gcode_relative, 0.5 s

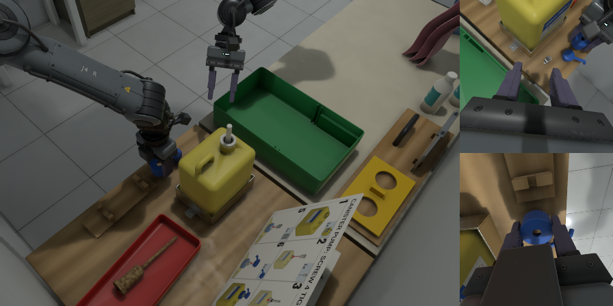R 349 -241 37, 0 0 -100, -98 -18 0, 48. L 347 -32 168, 43 -48 -76, -74 -67 0, 45. Base. Camera 849 -504 887, -40 42 -82, 65 75 7

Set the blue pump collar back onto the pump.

T1 G91 G1 X6.2 Y5.0 Z106.3 A0.5 B0.1 C2.4 S38.0
